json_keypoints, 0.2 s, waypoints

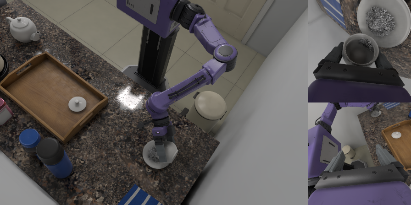R 353 -155 348, 2 84 -54, 98 -11 -14, 94. L 618 533 78, 43 67 -60, -82 1 -57, 88. Camera 982 571 1029, -47 -20 -86, -59 79 14
{"right": {"points": [350.3, -256.5, 412.5, 296.4, -149.1, 356.0, 408.6, -161.6, 340.1]}, "left": {"points": [566.9, 452.0, 150.4, 573.9, 533.6, 47.3, 662.9, 531.9, 108.8]}}

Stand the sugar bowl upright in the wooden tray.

{"right": {"points": [350.0, -257.0, 412.5, 296.2, -149.5, 356.0, 408.4, -162.1, 340.1]}, "left": {"points": [562.1, 457.6, 173.2, 575.6, 513.8, 57.2, 654.6, 526.2, 113.7]}}
